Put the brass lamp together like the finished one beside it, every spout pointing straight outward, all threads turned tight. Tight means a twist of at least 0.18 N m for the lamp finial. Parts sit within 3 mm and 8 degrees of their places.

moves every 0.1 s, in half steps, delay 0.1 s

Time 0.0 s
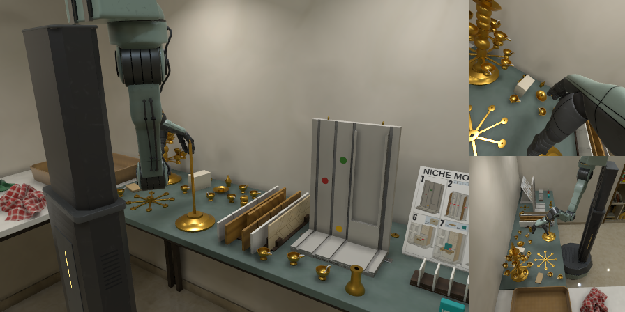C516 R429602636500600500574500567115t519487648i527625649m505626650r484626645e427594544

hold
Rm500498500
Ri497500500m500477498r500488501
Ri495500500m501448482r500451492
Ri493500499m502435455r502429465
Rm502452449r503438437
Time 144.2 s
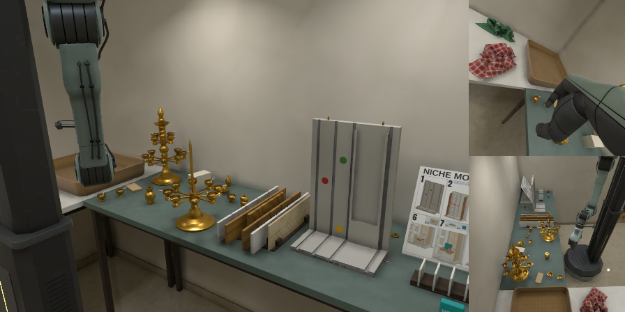C516 R350599607502600501466500594026t519525649i520587650m508553589r487549580e395574506

hold
hold
R514514502500504503500
R531528501498508507500
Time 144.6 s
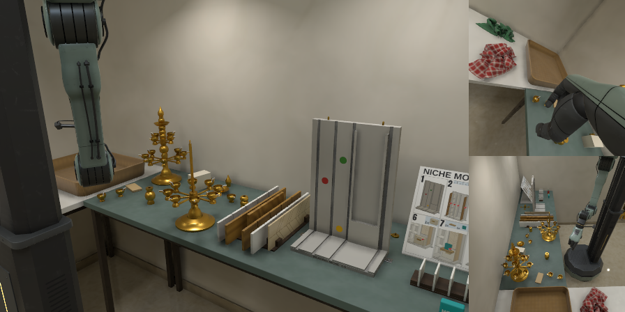C516 R350599607502600501466500594026t519525649i520587650m508553589r487549580e395574506

R556544507496514511500
R577556521495522517500
R593560541496530524500
R603558559495536527500
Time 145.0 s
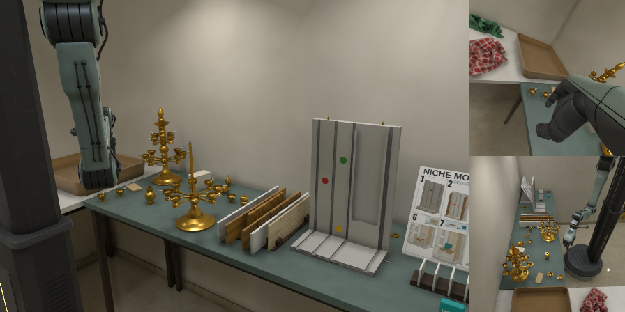C516 R364609610492600498479500598026t519525649i520587650m508553589r487549580e400576503

R604556571498540530500
R602554575502544534500
R603554569503544536500
R604556564507542535500
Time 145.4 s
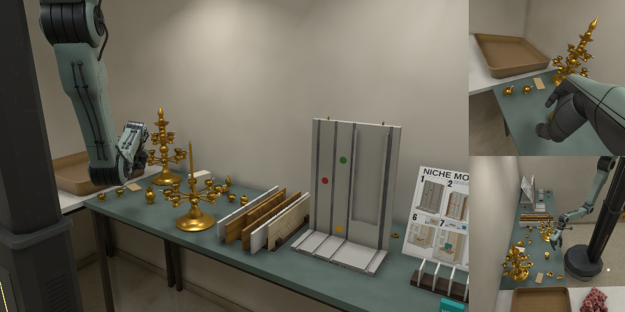C516 R385622625467594503510501599026t519525649i520587650m508553589r487549580e406575506

R600556549510538533500
R590552536509532528500
R566540522508524519500
R543528512506516511500
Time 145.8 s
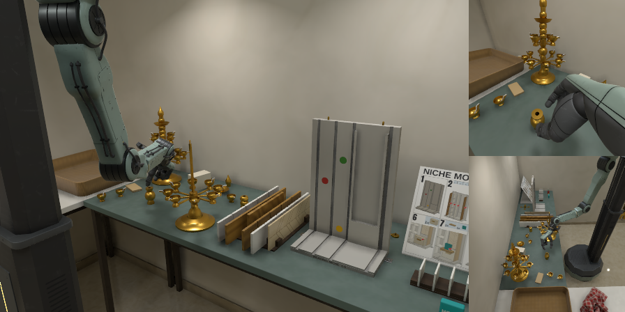C516 R405633635448583518535501594026t519525649i520587650m508553589r487549580e412574511

R519514505504508505500
R504504502
R500500500
hold
R497502500
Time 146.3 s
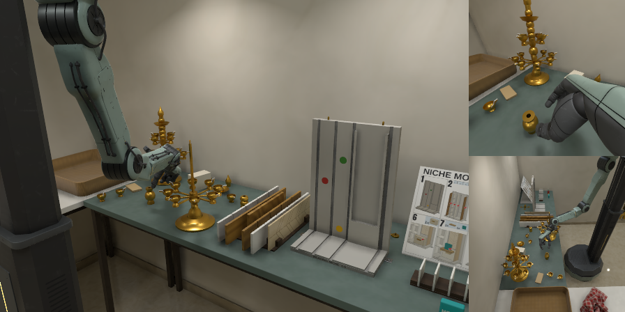C516 R409636636446581523540501592026t519525649i520587650m508553589r487549580e414573512

R487512506
R473524511
R466532514
R464534516502500499500t500501500i500499500
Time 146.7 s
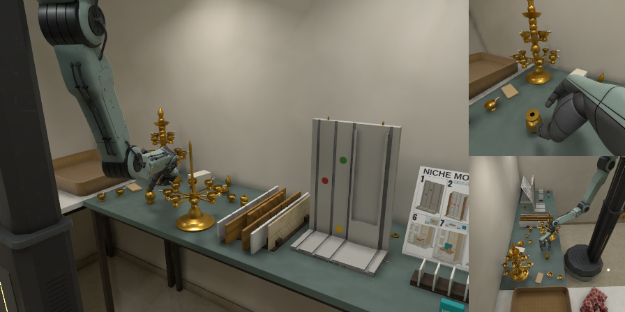C516 R405639638446581523540501592026t519525649i520587650m508553589r487549580e413573514

R466530514t500504500i500497500r500500499
R473526511t500501500i500499500r500499500
R485514507t500504500i500497500r500499500
R494504502t500506500i500494500r500500501
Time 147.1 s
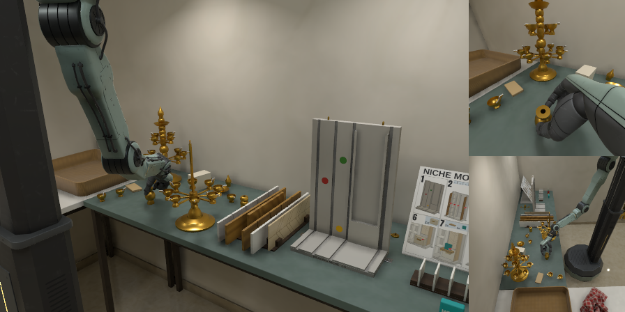C516 R399646641446581523539500592023t519527649i520586650m508553589r487548579e412571519

R499502498t500510500i501491500
Rt500511500i501489500
Rt500501499i500499499r500500499
Rt500503498i500497498m500500498r500500497
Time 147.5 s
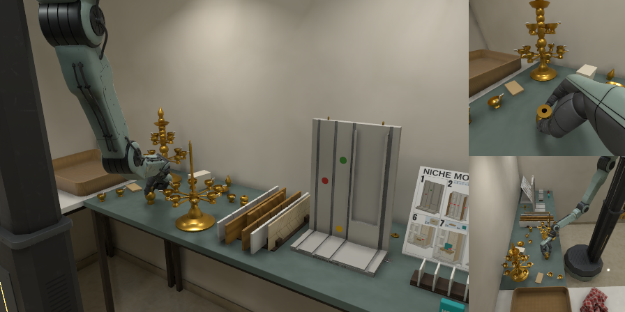C516 R398646641446581523540500592013t520533649i520579651m508553589r487548580e411571519

Rm500500496r500500496
Rt500508499i501493499
Rm500500496r500501497
Rm500500496r500500497
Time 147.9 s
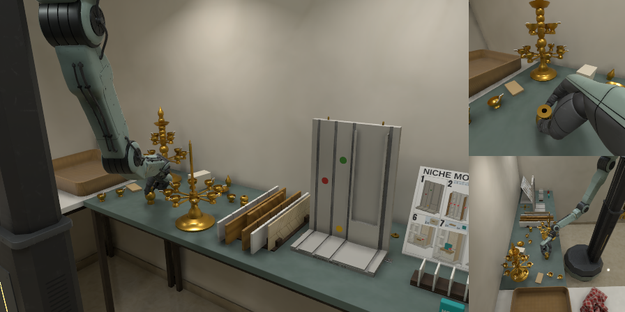C516 R398646641446581523540500592012t520534648i521577649m508553586r487548576e411571519

Rm500500496r500500497
Ri501494499r500501497
Rt500507498i501493499m500500498
Rt500509498i501492499m500500498r500501498
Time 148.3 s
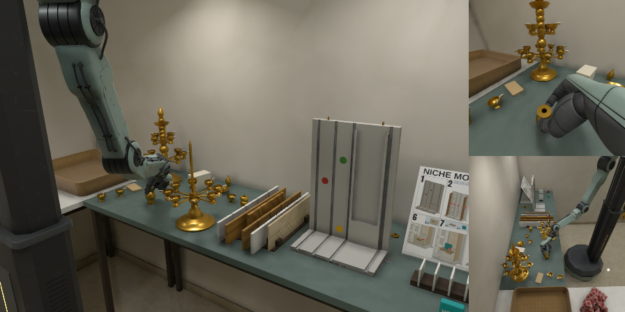C516 R398646641446581523540500592011t520535649i521577650m509553581r487549573e411571519

Rt500510498i501491498r500501498
Rt500511497i501490497
R500500500t501512497i501490497m500500499
R500486500t501513497i502489497r500500499
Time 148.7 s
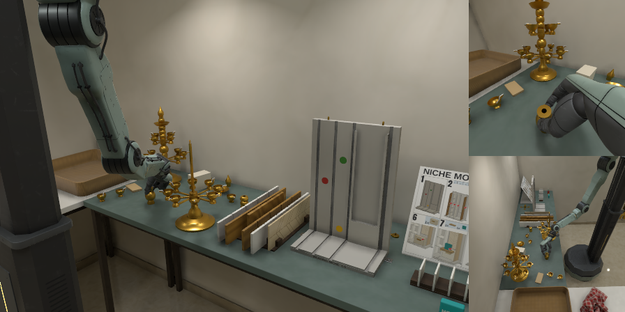C516 R398646641446581523540500592010t520536649i521576650m509553580r487551570e411571519

R500466500m500501498r500501498
R506434498t501511497i501490497m500501497
R517408492t502512497i501488497
R533396484t502514496i501487496r500500499
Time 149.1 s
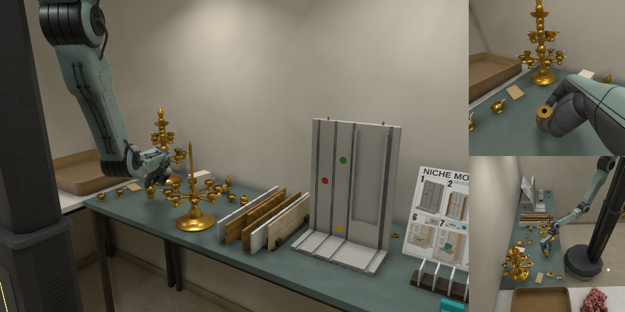C516 R399636641446581523540500592010t519536649i521576650m509554577r487551569e411572516

R547392478i502486496
R554390475
R557388473500502503500
R556388468500504503500
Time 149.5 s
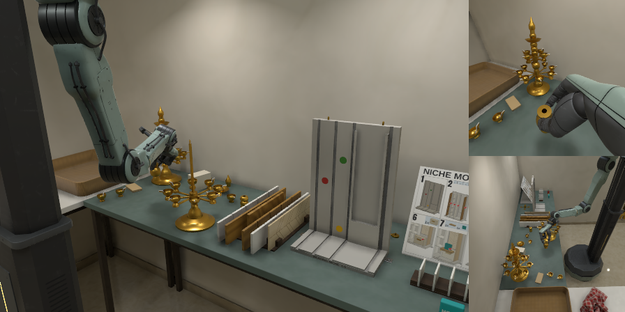C516 R409612636446581524540500591010t519536649i521576650m509554576r487551568e413574509

R557388465501504502500
R556390461501506502500
R557392455500506503500
R560396450500506503500
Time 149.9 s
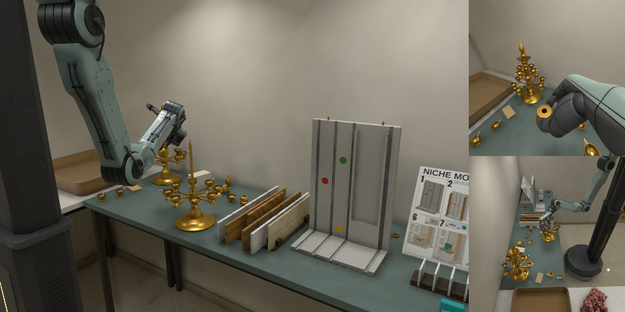C516 R421589627447580527545499589010t519536649i521576650m509554576r487551568e415575506

R561400445500508503500t503515496i503485496
R563408435500510503500
R567414427500510500500
R569428420499510498500
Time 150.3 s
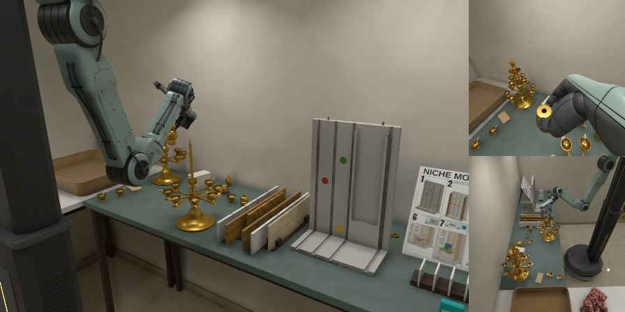C516 R437566612449579532552499585009t520536649i522576650m509554576r487551568e421575505

R570444414499508498500
R567464417497508500500
R557480427497506500500
R544492445499504498500
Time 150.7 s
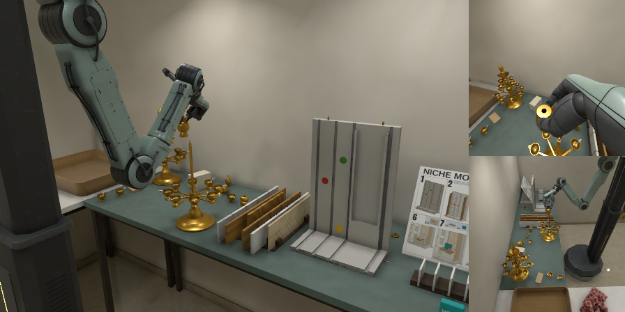C516 R450558596451580535558500582009t520536649i522576650m509554576r487551568e424575502

R530500464499502498500
R514500482
hold
R502498499
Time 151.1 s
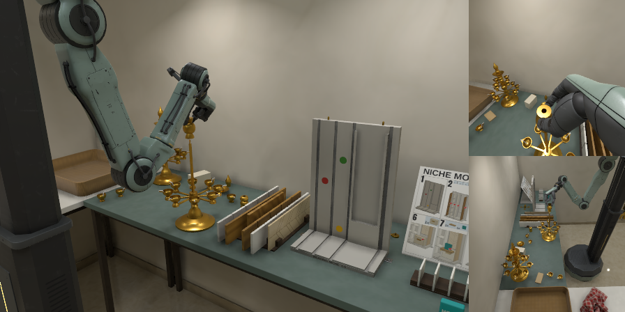C516 R455558589452580535559500581009t520536649i522576650m509554576r487551568e425575498

hold
hold
hold
R500500500
R500506500
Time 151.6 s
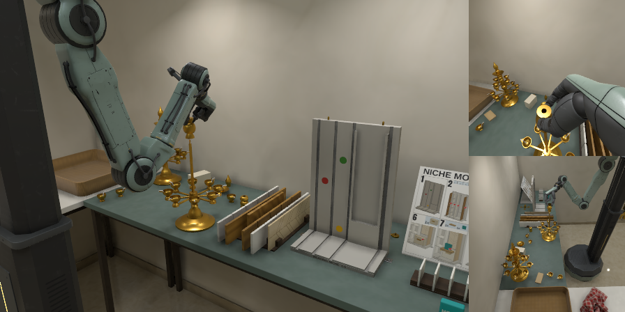C516 R455558589452581535559500581009t520536649i522576650m509554576r487551568e426575499

R500510500497500500500
R499508498t504516496i501485496
R500508500
R502508499
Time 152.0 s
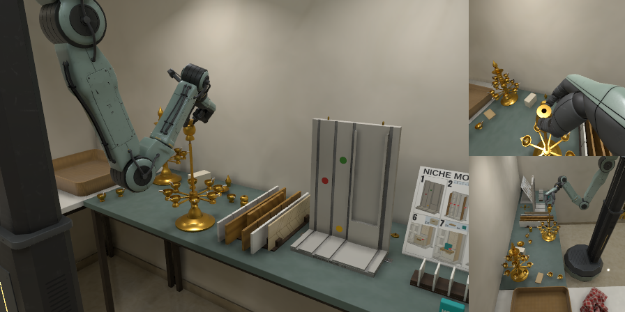C516 R455559589452581534559501581009t520536649i521576650m509554576r487551568e425575498

R502508499
R500510497
R499510498
R500508500
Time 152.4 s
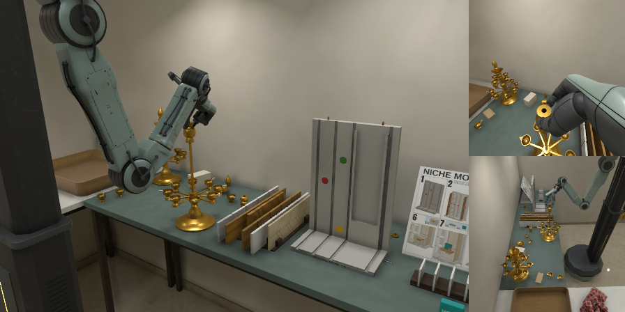C516 R455562589452581534559501581009t521537649i521576650m509554576r487551568e424576497

R500508500
R500508500t501515496i502485495
R500508500
R499508498
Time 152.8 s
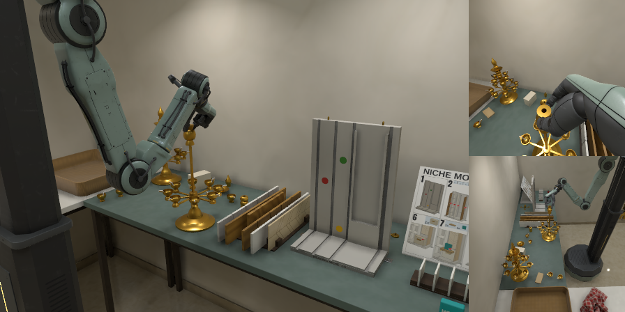C516 R455564589452581534559501581009t521537649i521576650m509554576r487551568e423576496

R500508497
hold
hold
R500498500
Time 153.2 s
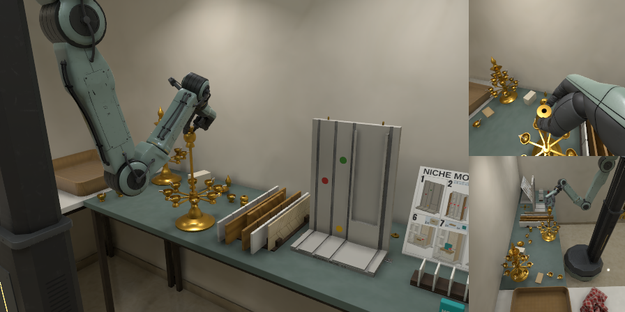C516 R455566589452581534559501581009t521536649i521576650m509554576r487551568e422577495

hold
R500504500
R500520500
R499540498
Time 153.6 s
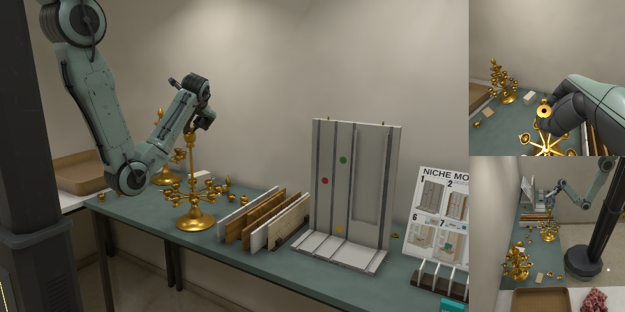C516 R455566589452581534559501581009t521536649i521576650m509554576r487551568e422577494

R499562498
R502576499
R502584499
R502586499
